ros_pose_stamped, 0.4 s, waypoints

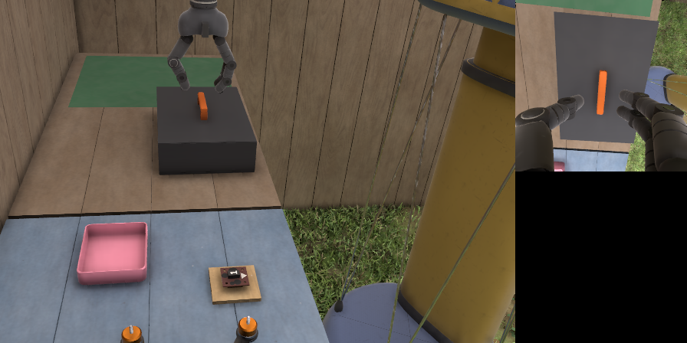R 532 -405 961, -1 0 -100, -94 35 0, 58, tips 0 -41 177, 15 40 178, -15 39 178. Base. Camera 1038 614 1412, -48 -71 -52, -85 52 7
pose: {position: {x: 0.5317, y: -0.4055, z: 0.9607}, orientation: {x: 0.571, y: -0.821, z: 0.000, w: 0.003}}
gripper: {position: 0.0584}
thumb: {thumb_x: 0.0000, thumb_y: -0.0412, thumb_z: 0.1767}
index: {index_x: 0.0152, index_y: 0.0399, index_z: 0.1784}
middle: {middle_x: -0.0152, middle_y: 0.0393, middle_z: 0.1784}
base: {forward: 0.0000, left: 0.0000, turn_left: 0.000}

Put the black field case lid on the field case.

pose: {position: {x: 0.5318, y: -0.4056, z: 1.0385}, orientation: {x: 0.571, y: -0.821, z: -0.001, w: 0.006}}
gripper: {position: 0.0603}
thumb: {thumb_x: 0.0000, thumb_y: -0.0422, thumb_z: 0.1767}
index: {index_x: 0.0152, index_y: 0.0408, index_z: 0.1787}
middle: {middle_x: -0.0152, middle_y: 0.0405, middle_z: 0.1783}
